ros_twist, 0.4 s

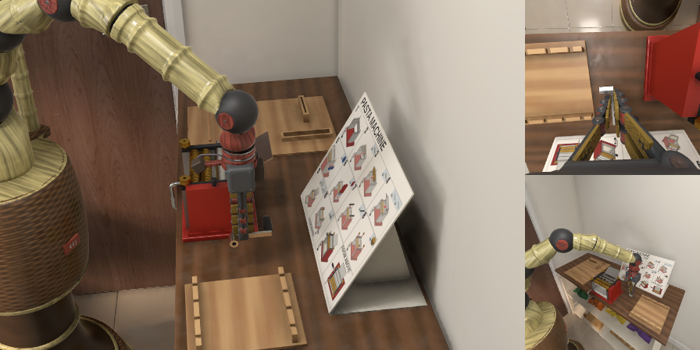R 714 -51 88, -3 2 -100, -49 87 3, 5. Base. Camera 1322 -1213 1026, -37 77 -52, 91 41 -5

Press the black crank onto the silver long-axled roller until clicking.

twist: {linear: {x: -0.044, y: 0.071, z: 0.202}, angular: {x: -0.02, y: -0.03, z: 0.00}}
gripper: {position: 0.000}
cmd_vel: {linear: {x: 0.000, y: 0.000}, angular: {z: 0.000}}
